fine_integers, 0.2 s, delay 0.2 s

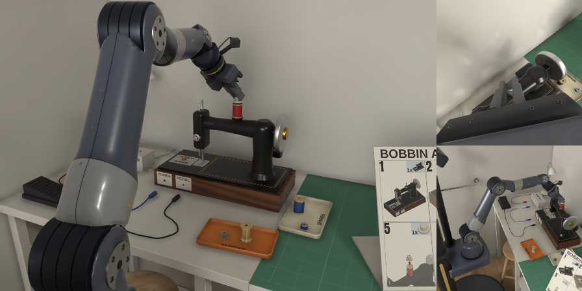R 739 -76 306, 58 -38 -72, -54 -84 0, 14. Base. Camera -311 -305 561, 90 25 -36, 26 -96 0
73950,-7565,30622,26219,-7667,10583,1444,0,0,0

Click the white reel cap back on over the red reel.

73843,-7625,29625,26216,-7682,10588,0,-2,5,-1
